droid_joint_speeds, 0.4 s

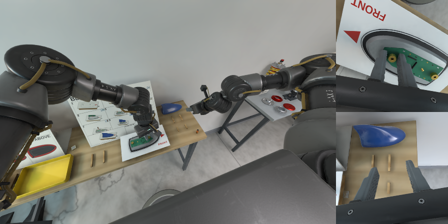R joints 100 61 -118 133 -44 -42 -46, 512 -308 146, 65 14 -74, 21 -98 0, 50. L joints 104 -11 -127 95 -50 10 -150, 454 -27 61, 0 0 -100, -26 97 0, 20. Torso joints 782. Base. Camera 124 -26 626, 63 -21 -75, -32 -95 0

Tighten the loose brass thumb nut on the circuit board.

[0.00, 0.00, 0.00, 0.00, 0.00, 0.00, 0.00, 0.55, -0.20, 0.11, 0.31, -0.05, -0.38, -0.14, 1.88, 0.82, 0.000, 0.000, 0.000, 0.000]
